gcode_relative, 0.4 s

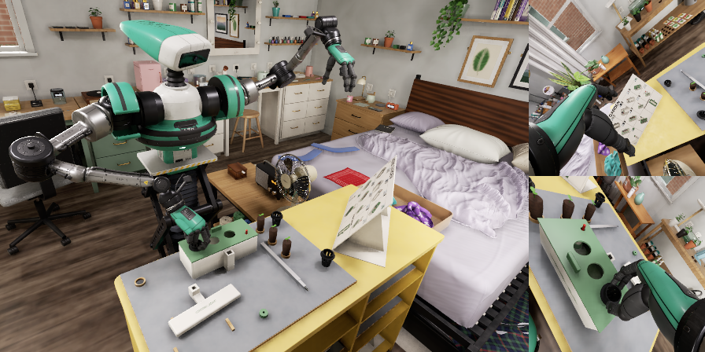R 402 -123 912, -1 -1 -100, 87 49 -1, 31, tips 15 22 124, 24 69 126, 6 68 124, -10 43 56, -22 42 51. L 369 469 1358, 0 0 -100, -100 0 0, 96, tips 15 12 123, 24 -105 124, 6 -106 125, -10 -40 66, -21 -39 59. Base. Camera 1116 -424 1583, -69 54 -48, 59 80 6

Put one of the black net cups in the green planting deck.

T1 G91 G1 X0.4 Y0.2 Z-3.4 A0.0 B0.0 C0.0 S16.5
T1 M100 (thumb) -1.0 -10.5 3.0
T1 M100 (index) 0.7 5.9 1.8
T1 M100 (middle) 0.1 5.1 1.5
